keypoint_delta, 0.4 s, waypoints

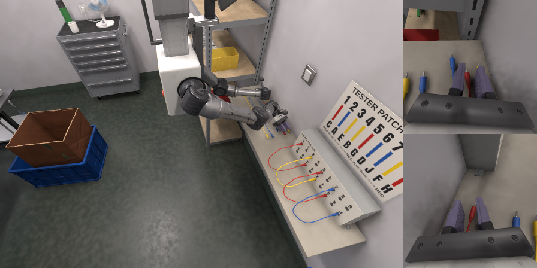R 526 958 822, 51 47 -72, -82 0 -57, 25. L 437 958 1229, 3 47 88, 100 0 -4, 20. Base. Camera 1004, -2 77 64, 100 3 0

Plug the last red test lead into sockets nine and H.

R504526502498499497498498498 L502526500502500500502501500 B500500500
